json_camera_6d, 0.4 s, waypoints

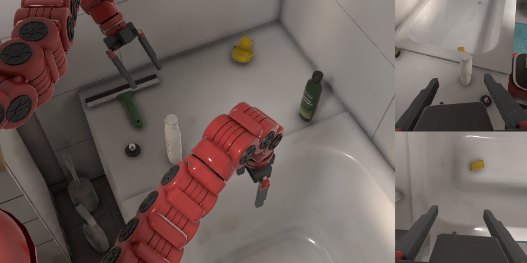R 120 126 1158, 1 55 83, 41 76 -50, 80. L -139 -151 1343, 51 80 31, -70 60 -39, 80. Camera 1322, -1 -55 -84
{"right": {"position": [0.120, 0.126, 1.158], "rotation": [0.910, -0.348, 0.224, 0.414, 0.758, -0.504], "gripper": 0.080}, "left": {"position": [-0.139, -0.151, 1.343], "rotation": [0.498, 0.018, -0.867, -0.701, 0.596, -0.391], "gripper": 0.080}}

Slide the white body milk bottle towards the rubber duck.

{"right": {"position": [0.120, 0.126, 1.158], "rotation": [0.910, -0.348, 0.224, 0.414, 0.758, -0.503], "gripper": 0.080}, "left": {"position": [-0.124, -0.133, 1.328], "rotation": [0.358, -0.101, -0.928, -0.760, 0.545, -0.353], "gripper": 0.080}}
